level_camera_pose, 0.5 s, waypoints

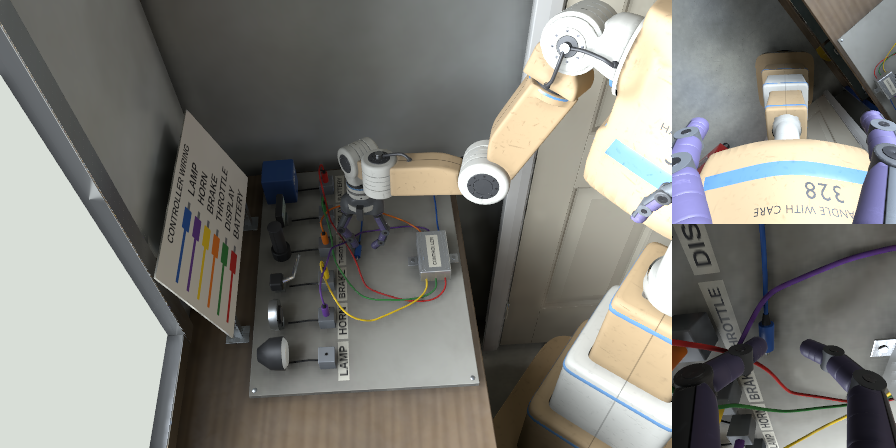R -60 1183 864, -3 98 -17, 99 0 -14, 28, tips 0 -23 146, 0 22 146. L 354 644 442, 0 100 0, -78 0 63, 126, tips 0 75 146, 0 -74 147. Base. Camera 2090, -8 79 61, 99 10 0
R485796466497598483599500486028t500500500i500500500 L589661360500600500422500563126t500500500i500500500 B500500500

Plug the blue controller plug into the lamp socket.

R482800466497598483599500486029
